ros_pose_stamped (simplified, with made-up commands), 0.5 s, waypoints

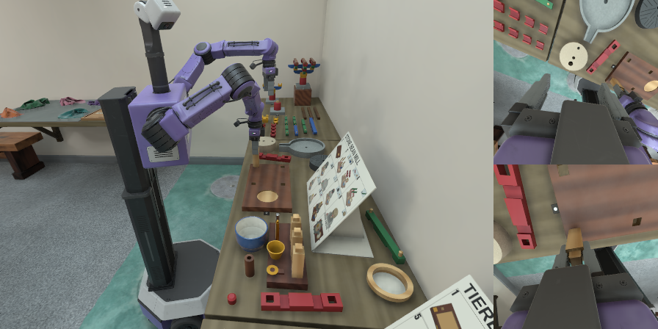R 436 75 893, 0 0 -100, -25 -97 0, 29. L 557 319 1117, -1 1 -100, 0 -100 -1, 94. Base. Camera 247 -1053 1434, 11 87 -47, 99 -15 -4
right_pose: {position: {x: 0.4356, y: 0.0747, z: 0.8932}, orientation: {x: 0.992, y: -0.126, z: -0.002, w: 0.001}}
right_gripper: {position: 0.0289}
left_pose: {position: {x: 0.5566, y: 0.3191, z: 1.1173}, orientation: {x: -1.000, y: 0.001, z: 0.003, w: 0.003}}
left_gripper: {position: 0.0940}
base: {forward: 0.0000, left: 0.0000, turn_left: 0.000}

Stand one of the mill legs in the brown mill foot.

right_pose: {position: {x: 0.4378, y: 0.0712, z: 0.8673}, orientation: {x: 0.992, y: -0.128, z: -0.002, w: 0.000}}
right_gripper: {position: 0.0000}
left_pose: {position: {x: 0.5572, y: 0.3190, z: 1.1169}, orientation: {x: -1.000, y: 0.001, z: 0.004, w: 0.003}}
